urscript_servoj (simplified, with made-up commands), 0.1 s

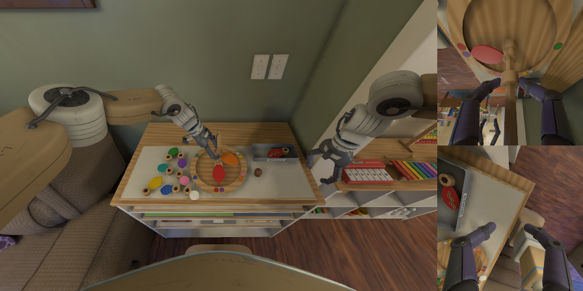R joints 112 48 -124 108 -70 9 -54, 369 -353 175, 0 0 -100, -93 -36 0, 50, tips 0 -34 146, 0 33 147. L joints 89 3 -112 55 -43 28 -26, 489 3 140, -1 -51 -86, 100 1 -1, 25, tips 0 21 145, 0 -21 146. Torso joints 627. Base. Head 0 49. Camera 96 -2 634, 66 0 -75, 0 -100 0
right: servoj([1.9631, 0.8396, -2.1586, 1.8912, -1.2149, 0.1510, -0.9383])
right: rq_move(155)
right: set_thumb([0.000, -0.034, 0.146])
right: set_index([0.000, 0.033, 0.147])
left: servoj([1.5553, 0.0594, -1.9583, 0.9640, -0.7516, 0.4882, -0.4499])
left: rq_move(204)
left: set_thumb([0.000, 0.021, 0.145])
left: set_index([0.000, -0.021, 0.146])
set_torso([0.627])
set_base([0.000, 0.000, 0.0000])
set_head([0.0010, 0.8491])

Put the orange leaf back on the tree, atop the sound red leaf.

right: rq_move(154)
right: set_thumb([0.000, -0.033, 0.146])
left: servoj([1.4751, 0.0239, -1.9937, 0.8760, -0.6994, 0.4847, -0.4869])
left: rq_move(235)
left: set_thumb([0.000, 0.006, 0.140])
left: set_index([0.000, 0.001, 0.138])
set_head([0.0024, 0.8483])
